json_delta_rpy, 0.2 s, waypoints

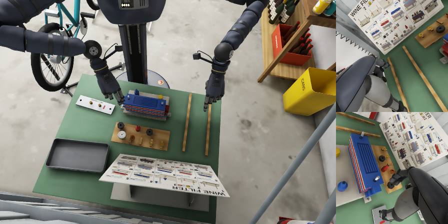R 391 -137 936, 1 0 -100, 93 37 0, 70, tips 15 5 125, 23 89 126, 7 89 125, -10 40 66, -22 39 59. L 490 262 953, 0 0 -100, -94 35 0, 71, tips 15 12 123, 16 -103 125, 6 -44 74, -10 -40 66, -21 -39 59. Camera 892 -66 1751, -41 16 -90, 21 97 8

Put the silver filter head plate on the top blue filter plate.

{"right": {"position": {"x": -14.3, "y": -45.2, "z": -1.1}, "rotation": {"roll": -0.2, "pitch": 0.5, "yaw": 15.5}, "thumb": {"thumb_x": 0.0, "thumb_y": -0.3, "thumb_z": 0.0}, "index": {"index_x": 0.0, "index_y": 0.2, "index_z": 0.0}, "middle": {"middle_x": 0.0, "middle_y": 0.5, "middle_z": 0.0}, "ring": {"ring_x": 0.0, "ring_y": 0.0, "ring_z": 0.2}, "little": {"little_x": 0.1, "little_y": 0.3, "little_z": -0.7}}, "left": {"position": {"x": -0.4, "y": 0.2, "z": 0.3}, "rotation": {"roll": 0.1, "pitch": 0.0, "yaw": 0.0}, "grip": 0.73, "thumb": {"thumb_x": 0.1, "thumb_y": 0.0, "thumb_z": 0.1}, "index": {"index_x": 0.0, "index_y": -2.4, "index_z": -0.7}, "middle": {"middle_x": -0.2, "middle_y": 0.3, "middle_z": 0.0}, "ring": {"ring_x": -0.1, "ring_y": -0.1, "ring_z": -0.6}, "little": {"little_x": 0.0, "little_y": -0.5, "little_z": -0.7}}}
